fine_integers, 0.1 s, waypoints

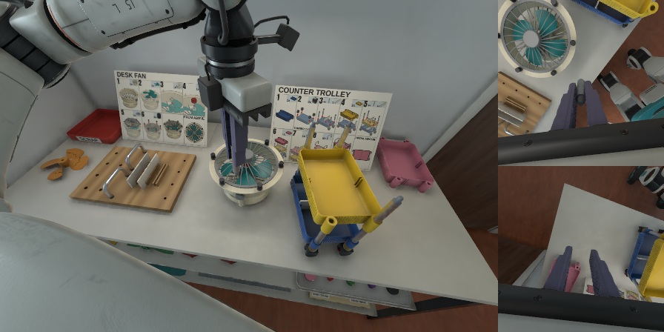R 577 -407 385, 0 0 -100, -42 91 0, 32. L 381 160 330, 0 1 -100, -54 -84 -1, 15. Base. Head 23 48. Camera 143 31 598, 62 26 -74, 39 -92 0
57692,-40682,38466,-6709,30675,-12,3246,38109,16012,33021,-30003,8888,33,1480,0,0,0,4006,8369

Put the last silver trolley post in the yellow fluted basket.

57727,-40676,38458,-6717,30656,20,3246,38253,12973,32970,-29691,10084,-61,0,10,26,9,3964,8377
